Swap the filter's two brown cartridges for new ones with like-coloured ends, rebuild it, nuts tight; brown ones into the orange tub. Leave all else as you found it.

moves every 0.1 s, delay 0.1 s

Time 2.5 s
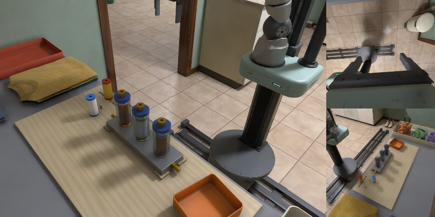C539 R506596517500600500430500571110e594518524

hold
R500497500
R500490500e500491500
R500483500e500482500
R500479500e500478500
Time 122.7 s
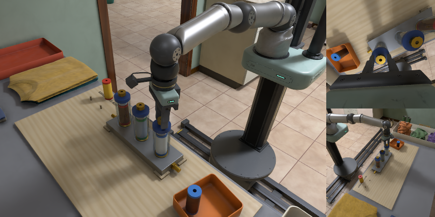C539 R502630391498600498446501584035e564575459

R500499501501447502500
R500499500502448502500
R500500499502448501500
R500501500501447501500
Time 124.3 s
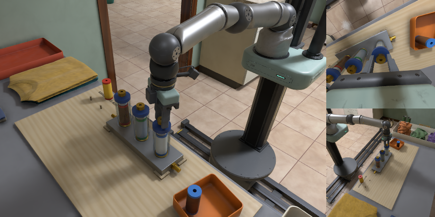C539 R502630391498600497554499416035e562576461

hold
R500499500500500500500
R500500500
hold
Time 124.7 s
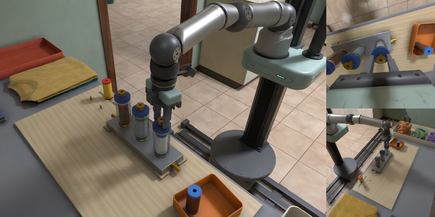C539 R502630390497600497557499418035e562575461

hold
R500500499500500500481
hold
hold
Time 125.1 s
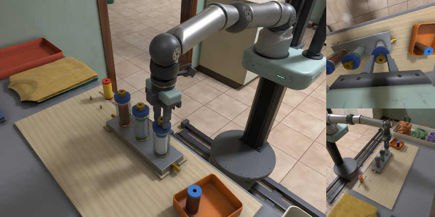C539 R502630391497600497557499418025e562575461

hold
R500500500500504500500
R500500500499523499500
R500500500498542499500
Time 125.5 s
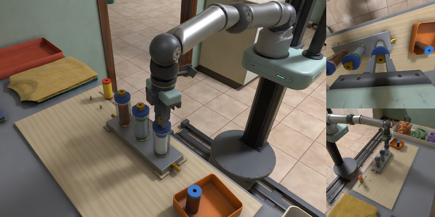C539 R502630391497600498544499410025e562575461

R500500500498551499500
R500500500497553498500
R500500500497553498500
R500500499497553498500
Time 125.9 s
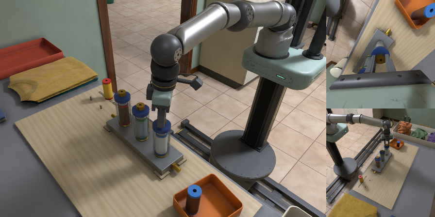C539 R502630391496600498468497405025e563574461

R500500499497553498500e499502502
R500500499497553498500
R500500499496553499500
R500500499497553499500
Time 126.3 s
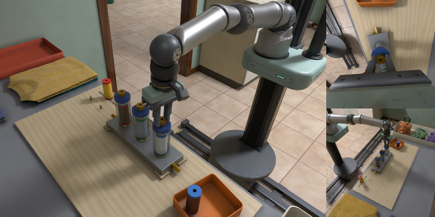C539 R502630391497600498406497467025e563574461

R500500499497553499500
R499500499498553499500
R499500499498553499500
R499500499498552499500
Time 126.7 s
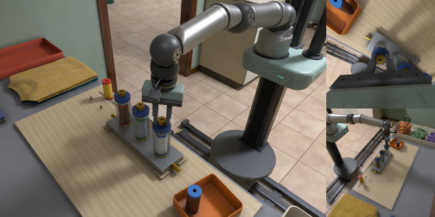C539 R502630391497600498406498535025e563575460

R499500499498553499500
R499500499498553499500
R499500499497553498500
R499500499497553498500
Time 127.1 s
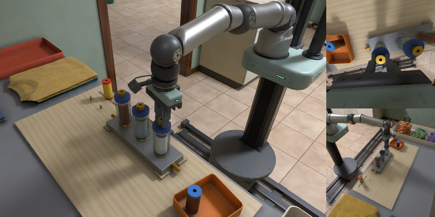C539 R502630391497600499470500595025e564575459

R499500500497553499500
R499500500497553499500
R499500500497553498500
R499500500497553498500
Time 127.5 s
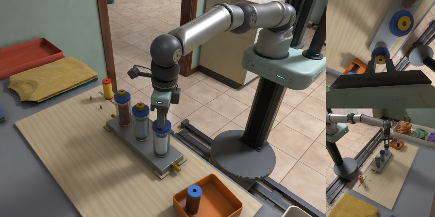C539 R502630391497600499538502592025e565575459

R499500500497553499500
R499500500497553499500
R499500500498553499500
R499500500498553499500
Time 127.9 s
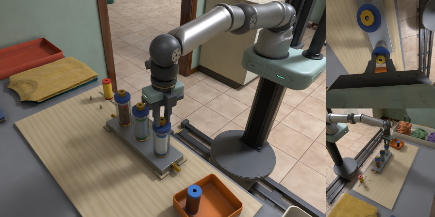C539 R502630391498600498593503536025e565576458

R499500500498553499500
R500500500498549499510
R500500500498530499500
R500500500499511500500
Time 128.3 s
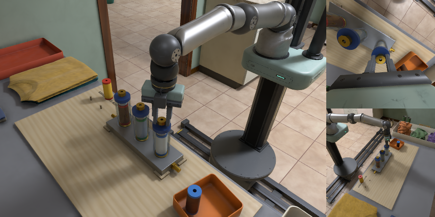C539 R502630391498600497596501472035e565574458

R499500500500502500500
R500500499500496500500
R500501500501477501500
R500500500501458501500
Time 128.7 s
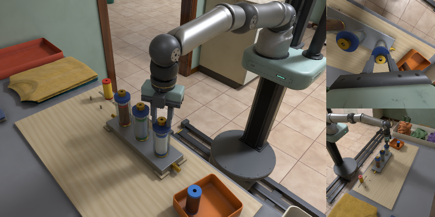C539 R502630391497600497599502484035e565574458

R500500500501449501500
R499501500501447501500
R500499500501447501500
R500501500502447502500
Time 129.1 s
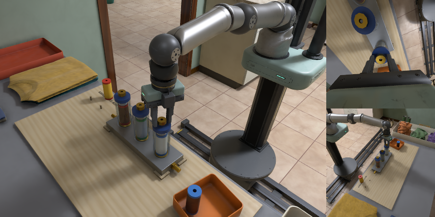C539 R502630391498600497581503559035e565575459

R500500500502448502500
R501499501502447501500
R500501500501447501500
R500499500501447501500
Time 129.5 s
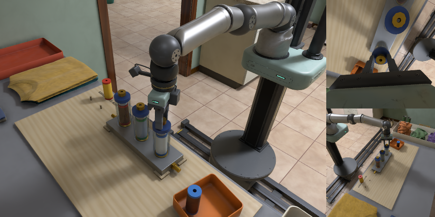C539 R502630391498600497514503599035e564575459

R500499500502447501500
R500501500502447502500
R500500500501447502500
R500499501501447501500
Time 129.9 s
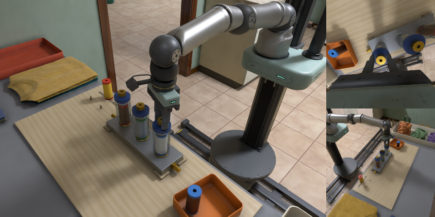C539 R502630391497600498438500579035e564574459

R500501500502448501500
R500501500502448502500e496499504
R500499500501447502500
R499500500501447501500
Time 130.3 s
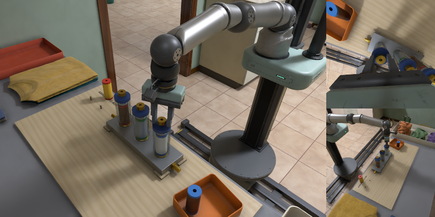C539 R502630391497600497401497511035e563574461

R500500500502447501500
R501501500502447501500
R501500499501447501500
R500499500501448502500
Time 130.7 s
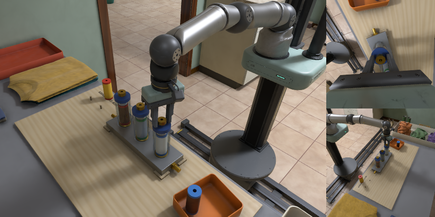C539 R502630391497600497430496428035e562575461

R500500500501447502500
R500500500501447501500
R500501500502447501500
R499500500502447502500
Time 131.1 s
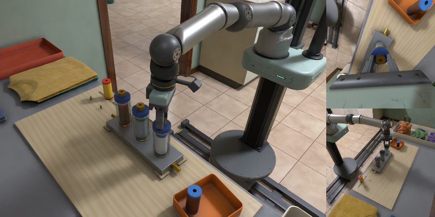C539 R502630391498600497503497400035e562575462

R500499500501447502500
R500500500501451501500
R500500500501470501500
R500500499500490500500
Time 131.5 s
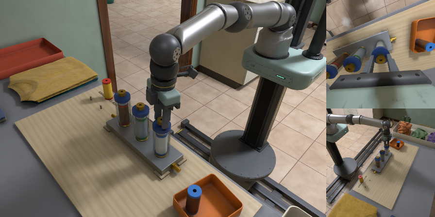C539 R502630391497600497556499417035e562575462

hold
R500501500500500500500
hold
hold
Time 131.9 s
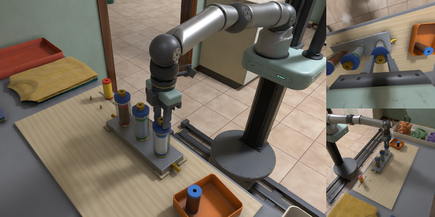C539 R502630391498600497557499418035e561575462

R500500500500500500481
hold
hold
R500499500
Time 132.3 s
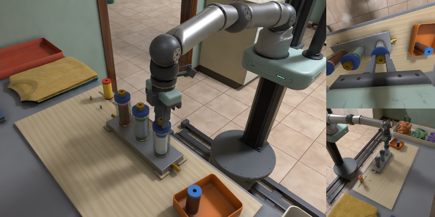C539 R502630391498600497557499418025e561575462

R500499500500504500500
R500499500499523499500
R500499500499542499500
R500499500498551499500
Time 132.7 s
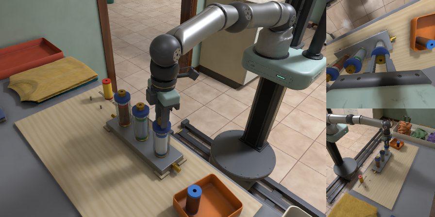C539 R502630391497600498527499404025e562575461

R500499500497553498500
R500499500497553498500
R500499500497552498500
R500499499497553498500
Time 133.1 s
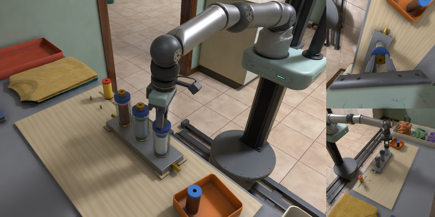C539 R502630391497600498450497413025e563574461

R500499499497553499500
R500499500497553499500
R499499500497553499500
R499499500497553499500
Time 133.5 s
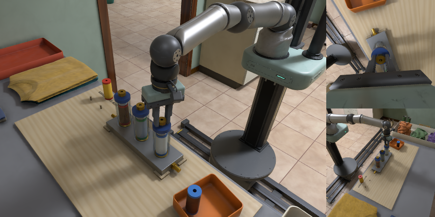C539 R502630391497600498403497476025e563574460

R499499500498553499500
R500500500498552499500
R500500500498553499500
R500500500498553499500
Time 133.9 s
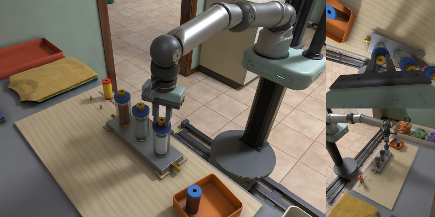C539 R502630391497600498421499562025e564573460

R500500500498553498500
R500500500498553498500
R500500500498553498500
R500500500497553498500
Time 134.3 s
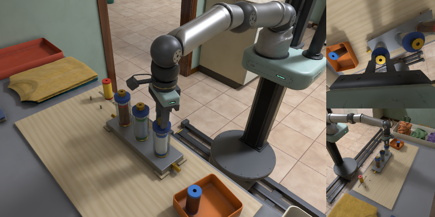C539 R502631391497600499479500598025e565574459

R500500500497553498500
R500500500497553498500
R500500500497553498500
R499500500497552498500
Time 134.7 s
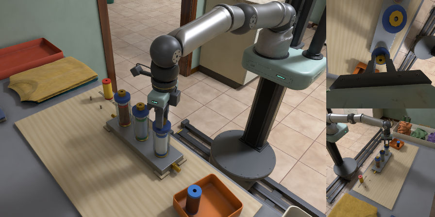C539 R502631391497600499556503583025e565575458

R499500500497553499500
R499500500497553499500
R500500500498553499500
R500500500498553499500
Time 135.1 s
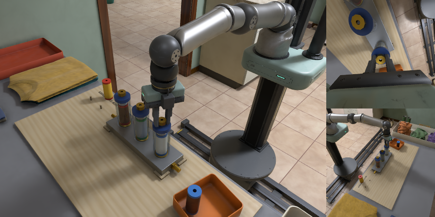C539 R502631391498600498599503517025e565575458

R500500500498549499510e497497502
R500499500499530499500
R499499500499507500500
R500500499500480501500
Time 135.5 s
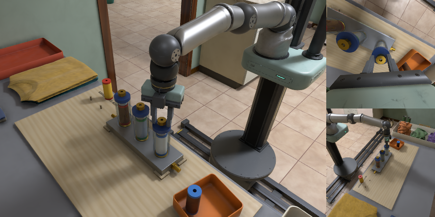C539 R502630391498600497596501472035e565574459

R500500500501458501500
R500501500502448501500
R500501500501447501500
R500499500501447501500
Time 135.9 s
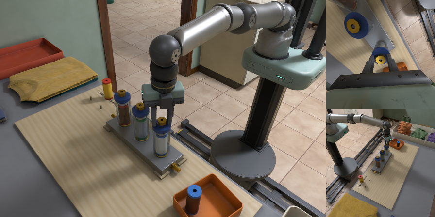C539 R502631391498600497591503542035e564575459

R500499500501447502500
R500501500502447502500
R500499500502447502500
R500501500502447501500
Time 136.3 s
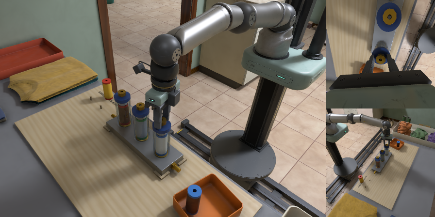C539 R502631391497600498533503594035e564575459

R500499500501448501500
R500500501501448501500
R500500500502447501500
R500500500502447502500
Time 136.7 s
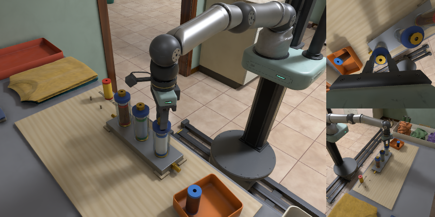C539 R502630391498600498456501590035e564575459

R500500499501447502500
R500498501501447501500
R500501500502447501500
R500501500502447502500
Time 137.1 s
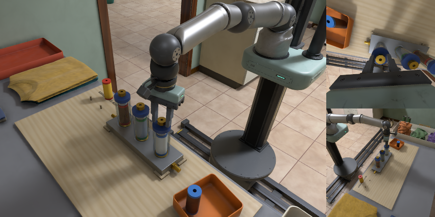C539 R502630391497600498405498530035e563575460

R500499500501447502500
R500500500501448501500
R500501500502448501500
R500500500502447502500
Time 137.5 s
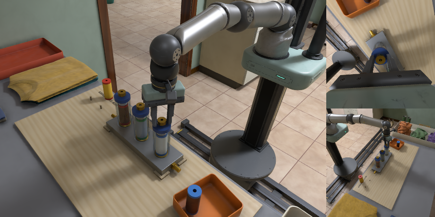C539 R502630391497600497412496453035e563574461

R500499500501447501500
R500500500501447501500
R500500500501447501500
R500499500501447502500
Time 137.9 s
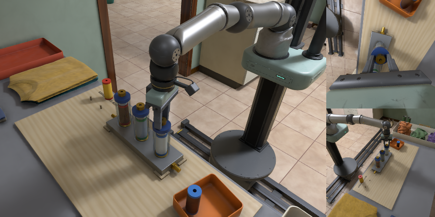C539 R502630391498600497473496404035e562575461

R500500500502447502500
R500500500502447502500
R500500499501451501500
R500500500500470500500
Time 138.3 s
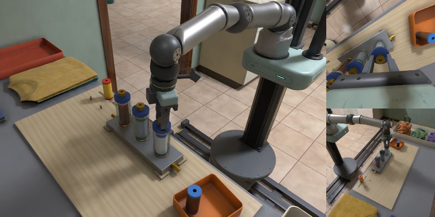C539 R502630391498600497549499413035e562575461

R500500500500490500500
hold
R500500500500500500500
R500500500500500500481
